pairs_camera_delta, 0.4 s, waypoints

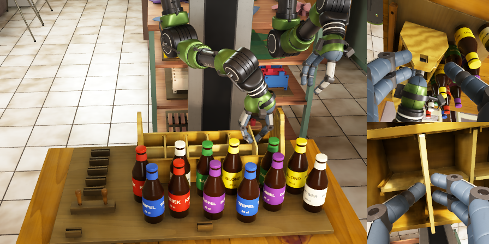R 210 45 1353, -8 89 46, -100 -5 -8, 6, tips 0 -11 146, 12 12 147, -12 12 146. L 369 -106 1293, -30 86 41, 26 49 -83, 38, tips 0 28 145, 12 -27 146, -12 -27 146. Base. Camera 1599, 0 -86 -51

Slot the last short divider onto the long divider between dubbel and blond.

R: position x=-11 y=-19 z=-7 rotation rx=+2.4 ry=-1.3 rz=+1.1 grip=+4 thumb thumb_x=+0 thumb_y=-2 thumb_z=-1 index index_x=+0 index_y=+2 index_z=+0 middle middle_x=+0 middle_y=+1 middle_z=+0 | L: position x=+0 y=+0 z=+0 grip=+1 thumb thumb_x=+0 thumb_y=+0 thumb_z=+0 index index_x=+0 index_y=-1 index_z=+0 middle middle_x=+0 middle_y=-1 middle_z=+0 | base forward=+0 left=+0 turn_left=+0.0
